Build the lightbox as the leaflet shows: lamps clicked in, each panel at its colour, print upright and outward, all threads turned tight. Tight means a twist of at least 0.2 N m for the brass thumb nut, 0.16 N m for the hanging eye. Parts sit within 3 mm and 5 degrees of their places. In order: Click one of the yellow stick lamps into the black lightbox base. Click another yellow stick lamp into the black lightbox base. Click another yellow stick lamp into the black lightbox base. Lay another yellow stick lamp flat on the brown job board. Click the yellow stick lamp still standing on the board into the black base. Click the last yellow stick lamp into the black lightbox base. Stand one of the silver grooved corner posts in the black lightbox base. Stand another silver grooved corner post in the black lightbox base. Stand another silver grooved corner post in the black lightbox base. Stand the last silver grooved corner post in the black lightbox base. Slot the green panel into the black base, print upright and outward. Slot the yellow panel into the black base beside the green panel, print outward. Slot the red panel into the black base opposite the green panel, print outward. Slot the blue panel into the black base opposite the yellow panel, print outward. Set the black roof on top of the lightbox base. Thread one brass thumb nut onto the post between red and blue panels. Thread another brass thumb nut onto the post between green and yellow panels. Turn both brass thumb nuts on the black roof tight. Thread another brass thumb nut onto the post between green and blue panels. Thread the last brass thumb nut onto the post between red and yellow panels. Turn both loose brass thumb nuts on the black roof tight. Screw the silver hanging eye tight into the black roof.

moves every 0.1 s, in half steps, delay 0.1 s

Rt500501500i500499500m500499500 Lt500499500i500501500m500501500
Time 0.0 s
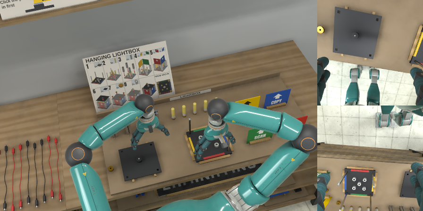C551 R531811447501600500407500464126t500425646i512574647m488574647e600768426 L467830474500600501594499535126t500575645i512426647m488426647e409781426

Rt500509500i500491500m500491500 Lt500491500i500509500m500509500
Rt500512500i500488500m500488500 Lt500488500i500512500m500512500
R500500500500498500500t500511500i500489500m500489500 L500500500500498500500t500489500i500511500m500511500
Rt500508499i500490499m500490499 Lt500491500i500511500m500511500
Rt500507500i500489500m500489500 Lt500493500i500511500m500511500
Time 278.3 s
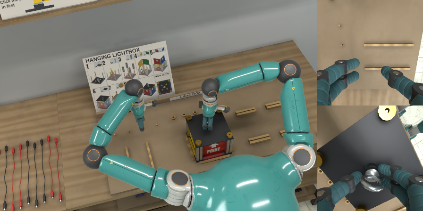C551 R530842500501600501494501400026t500478646i512521647m488521646e603776508 L456835498500600501518501402035t500526646i512475647m488475646e418803438

R498502499501386498500i500501500
R498500499500388500500
R499500497498386499500
R499500497499388497500
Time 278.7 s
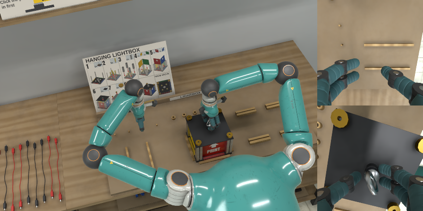C551 R530843500501600501571500429028t500477646i512522647m488522646e603782511 L455835498500600501518501402035t500526646i512475647m488475646e418803438

R499500497501386498500e498522511
R499500497500386500500
R499500497500386500500
R499502497501386498500
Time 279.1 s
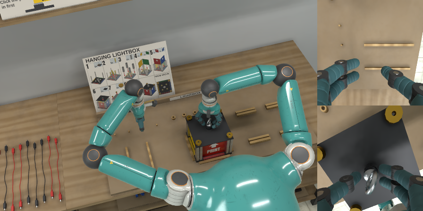C551 R529842499501600501600499505028t500477646i512522647m488522646e602788514 L455835498500600501518501402035t500526646i512475647m488475646e418803438

R501502498501386498500e499522509
R501500498498386499500
R501500498498388499500
R503500499500386500500
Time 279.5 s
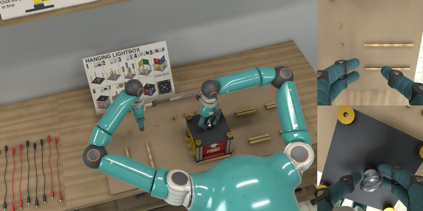C551 R530843499501600501562499578028t500477646i512522647m488522646e601793516 L455835498500600501518501402035t500526646i512475647m488475646e418803438

R503500499501386498500e499518506
R503500499501386498500
R502500501500388500500
R502502501498388499500
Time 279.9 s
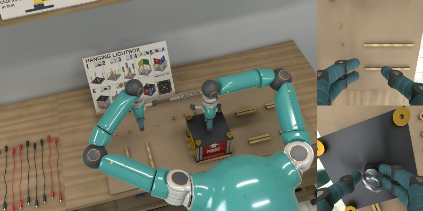C551 R530842499501600502483499598028t500477646i512522647m488522646e601798517 L455835498500600501518501402035t500526646i512475647m488475646e418803438

R502500501501386498500e497504501
R502500501500386500500e505494499
R502502501500388500500
R501504503498396499500
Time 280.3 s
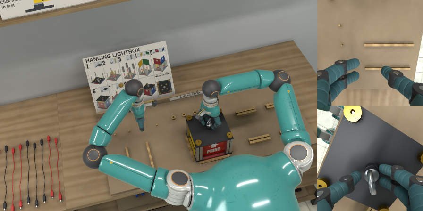C551 R531843499500600501415500553028t500477646i512522647m488522646e601800518 L455835498500600501518501402035t500526646i512475647m488475646e418803438

R499502502501410498500
R500502500501446498500e499506502
R500502500500480500500
R500500500
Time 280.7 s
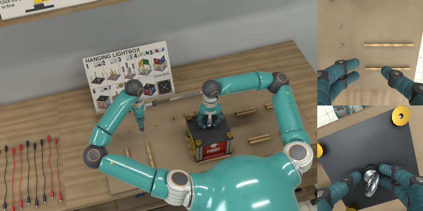C551 R531843499501600501400501503028t500477646i512522647m488522646e600802518 L455835498500600501518501402035t500526646i512475647m488475646e418803438

hold
Rt500505500i500495500m500496500
R500498500500502500500t500506500m500495500
R500498500500506500500t500506500i500495500
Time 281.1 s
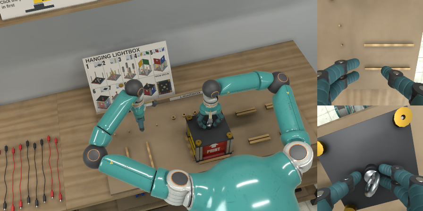C551 R530843499500600501400500503025t500479646i512520647m488521646e600802518 L455835498500600501518501402035t500526646i512475647m488475646e418803438

R500498500500510500500i500496500m500495500
R500500500500514500500t500504498i500496499m500497499
R500500500500530500500t500508497i500494498m500495498
R501500498500550500500t500509497m500495498
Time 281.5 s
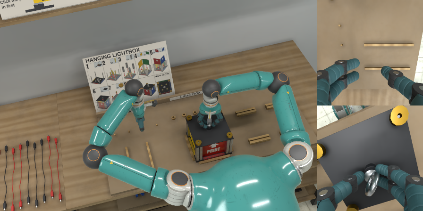C551 R530843499501600501401500512016t500483646i512516647m488517646e600802518 L455835498500600501518501402035t500526646i512475647m488475646e418803438

R499500497500578500500t500507497
R498498499500602500500t500504499i500497499m500497500e506474494
R498498499499616502500
R498498499499618502500m500498499
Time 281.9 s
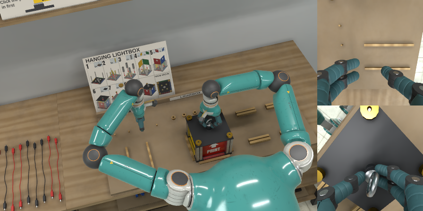C551 R530843499501600501427500568015t500484645i512516646m488517646e601798517 L455835498500600501518501402035t500526646i512475647m488475646e418802438

R498500499500616500500m500498499e501472491
R497500501500618500500t500503499i500498499
R497498501502618501500m500499500
R497498501502616501500
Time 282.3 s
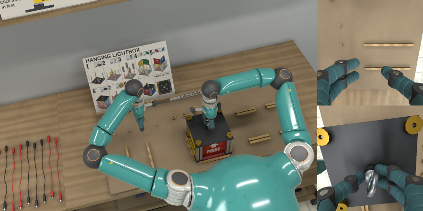C551 R530843499501600501505499600015t500484646i512516646m488517646e602792516 L455835498500600501518501402035t500526646i512475647m488475646e418803438

R499500502500616500500e504470489
R499500502499618502500m500498499
R499498502500618500500
R501498503500616500500
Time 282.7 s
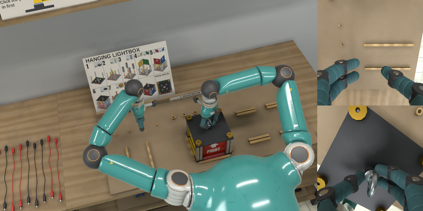C551 R529843499501600501579499561015t500484646i512516646m488517647e602787513 L455835498500600501518501402035t500526646i512475647m488475646e418803438

R501498503502618501500e502468485
R502498501502618501500
R502498501500618500500
R502500501499618502500t500504498e500470484
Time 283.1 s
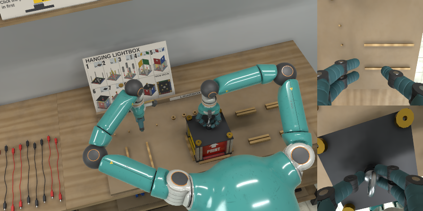C551 R529843499501600501598499479016t500483646i512515646m488517646e602781510 L455835498500600501518501402035t500526646i512475647m488475646e418803438

R502500501501618503500t500505498m500497499
R502498501502616501500m500498500
R502498501500616500500m500497499e498468480
R500500500499618502500
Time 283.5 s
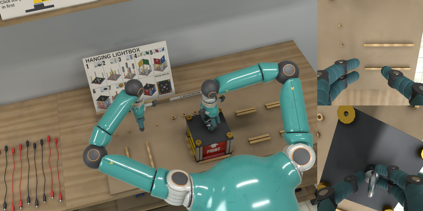C551 R530843500501600501547500412015t500484645i512516646m488517646e603774507 L456835498500600501518501402035t500526646i512475647m488475646e418803438

R501500498499618502500
R501498498500616500500e497466475
R501498498500616500500t500506498i500497499
R501498498502616501500t500505498
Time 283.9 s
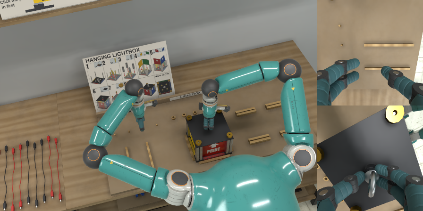C551 R530843500501600500463501407015t500484645i512516646m488517646e602767502 L456835499500600501518501402035t500526646i512475647m488475646e418803438

R501498498502608501500e500486488
R500498500499594502500i500498500
R500500500499556502500
R500498500500520500500
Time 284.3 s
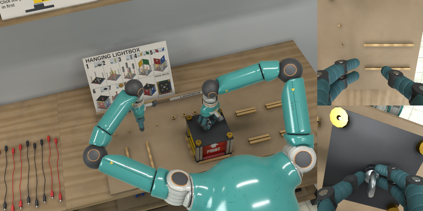C551 R531843499501600500413501450015t500484645i512516646m488516646e602765500 L456835498500600501518501402035t500526646i512475647m488475646e418803438

Ri500497499m500497499
R497500501500500500500
hold
Rt500503499i500498500m500498500
R499498502500490500500t500501500i500499500m500499500
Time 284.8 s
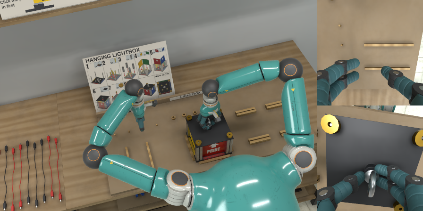C551 R531844499501600500409501459015t500484645i512515646m488516646e602764499 L456835498500600501518501402035t500526646i512475647m488475646e418803438

R499496502500474500500t500499500i500501500m500501500
R499496502500448500500t500498500i500503500m500503500
R499496502500422500500t500497500i500504500m500504500e506536529
R500498500501402498500t500496500i500504500m500505500
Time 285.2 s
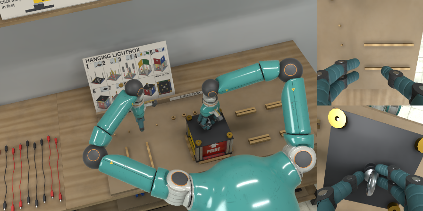C551 R530843500501600500424501435019t500481646i512518647m488518646e603769503 L455835498500600501518501402035t500526646i512475647m488475646e418803438

R499500502501394498500m500502500
R497500501500390500500m500501500
R498500499498388499500t500498500i500501500m500501500
R500502500501388498500i500501500
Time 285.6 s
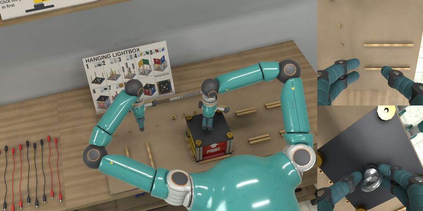C551 R530842500501600501494501400026t500478646i512521647m488521646e603776508 L455835498500600501518501402035t500526646i512475647m488475646e418803438

R498502499501388498500
R498500499500386500500
R498500499500388500500
R499500497501388498500e494522510
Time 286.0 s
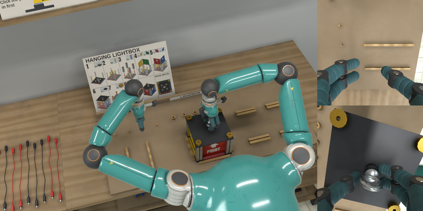C551 R530843500501600501570500428028t500477646i512522647m488522646e603783512 L455835498500600501518501402035t500526646i512475647m488475646e418803438

R499500497501386498500
R499500497498388499500e498518508
R499502497498386499500e499514506
R499500497500386500500
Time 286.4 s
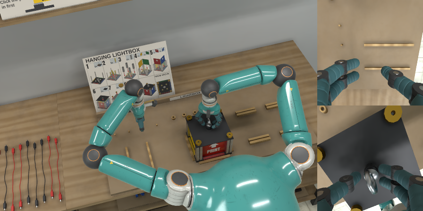C551 R529843499501600501600499504028t500477646i512522647m488522646e602787513 L455835498500600501518501402035t500526646i512475647m488475646e418803438

R501500498500388500500
R501500498500386500500
R503500499501386498500e496520507
R503502499501388498500
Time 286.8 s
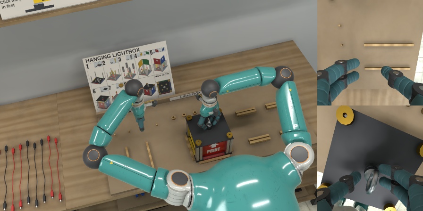C551 R530843499501600501563499578028t500477646i512522647m488522646e602792515 L455835498500600501518501402035t500526646i512475647m488475646e418803438

R501500498500388500500
R503500499500388500500
R503500499500388500500e497518505
R502500501498388499500
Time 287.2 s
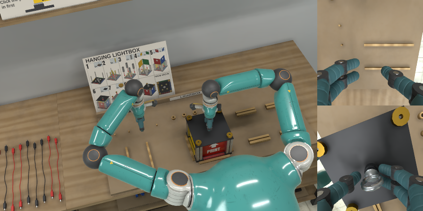C551 R530843499500600501485499599028t500477646i512522647m488522646e601797517 L455835498500600501518501402035t500526646i512475647m488475646e418803438

R502500501498386499500
R502502501501388498500e500516504
R501504503500390500500e499508502
R501504503500396500500
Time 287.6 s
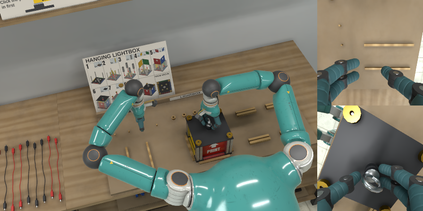C551 R530843499500600501417500555028t500477646i512522647m488522646e601801518 L455835498500600501518501402035t500526646i512475647m488475646e418803438

R502502501500412500500
R500502500500446500500
hold
hold
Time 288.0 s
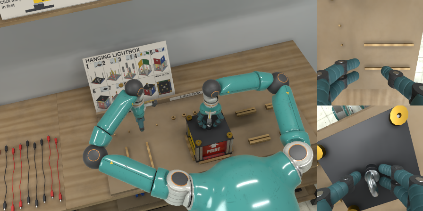C551 R531843499500600500400500506028t500477646i512522647m488522646e600804519 L455835498500600501518501402035t500526646i512475647m488475646e418803438

hold
R500498500500502500500t500506500i500494500m500495500
R498498499500504500500
R498500499502508501500t500506500
R500500500502516501500t500502499i500499499m500499500
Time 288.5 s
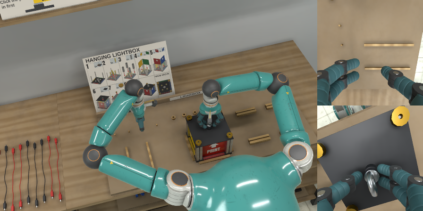C551 R530843499500600500400500508019t500481646i512517647m488518647e600804519 L455835498500600501518501402035t500526646i512475647m488475646e418803438

R500500500500530500500t500505498i500497499m500497499
R500500500500550500500t500507497i500495498m500495498
R498500499500578500500t500504498i500497499m500497499e505480496
R498498499500602500500t500505498i500497499m500497499
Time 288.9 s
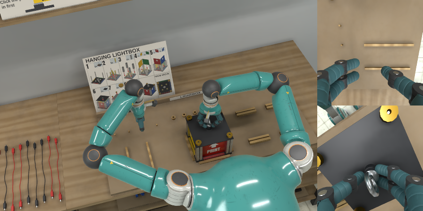C551 R530843499500600501407500536015t500484645i512515646m488517646e600801518 L455835498500600501518501402035t500526646i512475647m488475646e418803438

R498498499500612500500t500505498i500496499
R498498499499616502500t500507498i500495499m500496499e509474493
R498498499501616503500m500495499
R498498499502616501500t500508498
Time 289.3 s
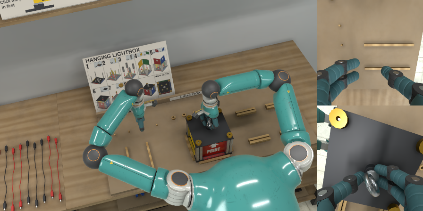C551 R530843499500600501464499593015t500484645i512515646m488516646e601796517 L455835498500600501518501402035t500526646i512475647m488475646e418803438

R497498501500618500500i500495498e502474492
R497500501499616502500
R499500502499618502500t500505498i500496499m500496499
R499500502500616500500t500504498i500497499m500497499e502472489
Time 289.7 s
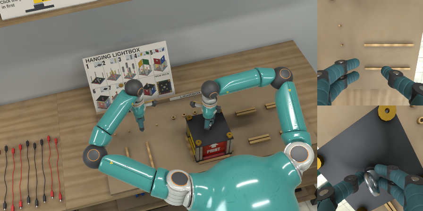C551 R529843499500600501548499588014t500485645i512515646m488516646e602791515 L455835498500600501518501402035t500526646i512475647m488475646e418803438

R499498502500616500500t500503499
R499498502502616501500i500498499m500498499
R499500502501616503500i500497499e505470487
R500500500499616502500
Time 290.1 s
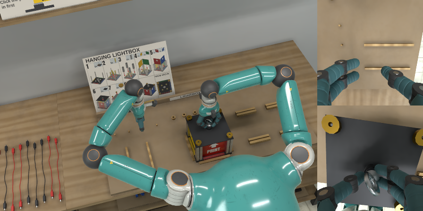C551 R529843499501600502598499521015t500484646i512515646m488517646e602785512 L455835498500600501518501402035t500526646i512475647m488475646e418803438

R502498501500616500500
R502498501500616500500
R500500500502616501500t500504498m500497499e501468482
R500500500501616503500
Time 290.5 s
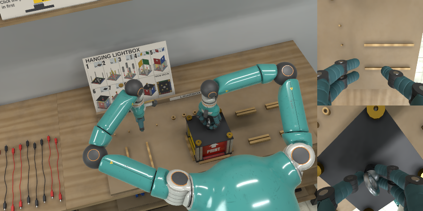C551 R529844500501600501579500439015t500484646i512515646m488517646e602779509 L455835498500600501518501402035t500526646i512475647m488475646e418803438

R502498501499616502500
R502498501499616502500t500505498i500496499e498468480
R500500500500618500500t500507498m500496499
R501498498502616501500i500495498
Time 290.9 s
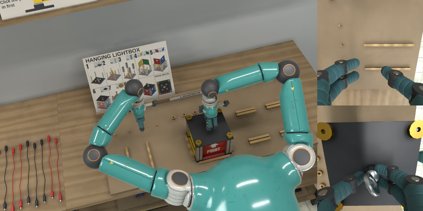C551 R530844500501600501506501400015t500484645i512515646m488516646e602772505 L456835498500600501518501402035t500526646i512475647m488475646e418803438

R501498498501616503500
R500498500501614503500
R500498500499608502500t500506498i500496499e498484487
R500498500500592500500t500505498i500497499m500497499
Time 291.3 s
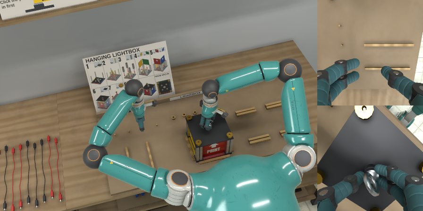C551 R530844500501600501428501430015t500484646i512515646m488516646e602767502 L456835498500600501518501402035t500526646i512475647m488475646e418803438

R500498500500556500500
Rt500504498m500498499
Ri500497499
hold
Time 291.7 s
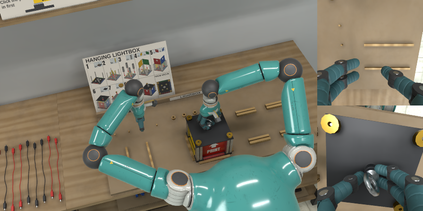C551 R530844499501600501409501458015t500483645i512515646m488516646e602766500 L456835498500600501518501402035t500526646i512475647m488475646e418803438

R499500502500498500500t500503499i500498499
R499498502500488500500t500501500i500499500m500499500
R499496502500474500500t500499500i500501500m500501500
R499496502500450500500t500498500i500502500m500503500
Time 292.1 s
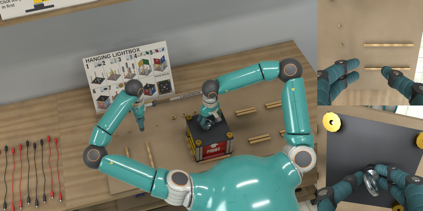C551 R530843500501600501414501450017t500482646i512516647m488517646e602767501 L456835498500600501518501402035t500526646i512475647m488475646e418803438

R497496501500424500500t500497500i500503500m500504500
R499498502501402498500t500496500i500504500m500505500
R499500502501388498500m500502500
R498502499499382497500t500497500m500501500
